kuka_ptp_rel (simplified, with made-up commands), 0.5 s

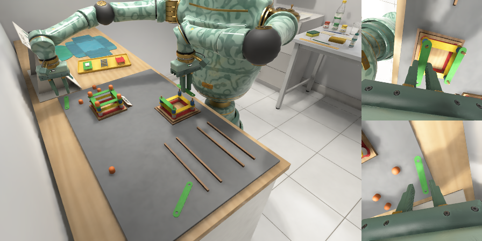R joints 104 44 -111 49 -104 94 -87, 608 -457 71, 0 0 -100, 88 -48 0, 33. L joints 106 12 -97 122 122 -99 32, 327 1 104, 1 0 -100, 95 -30 1, 17. Torso joints 280. Base. Camera 941 446 550, -61 -48 -63, -60 80 -2

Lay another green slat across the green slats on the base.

R: PTP_REL {A1 -5.27, A2 -1.78, A3 1.50, A4 -3.10, A5 1.30, A6 -4.51, A7 0.87}
L: PTP_REL {A1 -2.01, A2 -0.32, A3 -1.47, A4 -0.43, A5 -2.20, A6 0.63, A7 -0.21}
L: GRIP(9.0)
